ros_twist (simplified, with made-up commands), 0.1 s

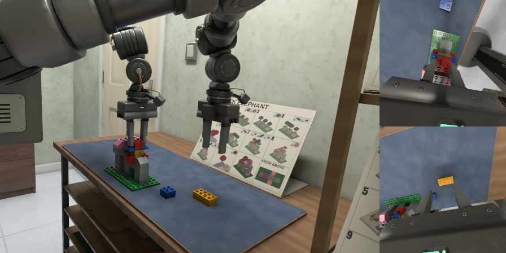R 528 -260 941, 0 0 -100, 7 -100 0, 50. L 400 -59 917, 1 0 -100, -100 -7 -1, 31. Base. Camera 44 -755 1127, 61 77 -19, 79 -61 8

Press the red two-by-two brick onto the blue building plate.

right_twist: {linear: {x: -0.002, y: 0.001, z: -0.004}, angular: {x: 0.00, y: 0.00, z: 0.00}}
right_gripper: {position: 0.050}
left_twist: {linear: {x: 0.003, y: -0.001, z: 0.012}, angular: {x: 0.00, y: 0.00, z: 0.00}}
left_gripper: {position: 0.046}
cmd_vel: {linear: {x: 0.000, y: 0.000}, angular: {z: 0.00}}
